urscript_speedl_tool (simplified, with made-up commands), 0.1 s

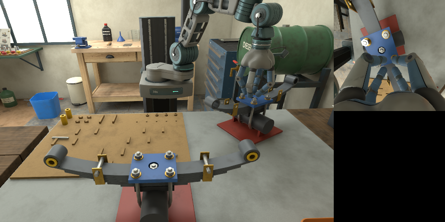R 315 299 716, 0 100 0, -58 0 -81, 25, tips 0 -22 158, 21 0 157, 0 22 157, -22 0 158. Base. Camera 487, -1 46 89, 100 2 0

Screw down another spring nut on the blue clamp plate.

speedl(in_tool([-0.021, -0.013, -0.002, -0.01, 0.01, -1.93]), a=5)
rq_move(215)
set_thumb([0.000, 0.000, 0.000])
set_index([0.000, 0.000, 0.000])
set_middle([0.000, 0.000, 0.000])
set_ring([0.000, 0.000, 0.000])
set_base([0.000, 0.000, 0.00])
